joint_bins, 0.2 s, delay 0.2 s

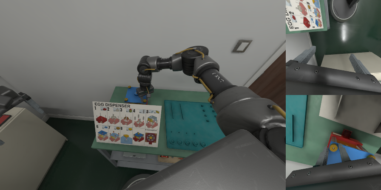R joints 89 25 -107 79 -72 2 141, 583 -233 172, 0 0 -100, -7 100 0, 34. L joints 139 39 -123 124 -69 30 -145, 430 280 438, 0 0 -100, -71 71 0, 110. Torso joints 900. Base. Camera 125 -30 756, 63 -26 -73, -38 -93 0

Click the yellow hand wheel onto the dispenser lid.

133 150 128 160 125 122 141 134 127 128 128 128 128 127 128 255 129 128 128 128
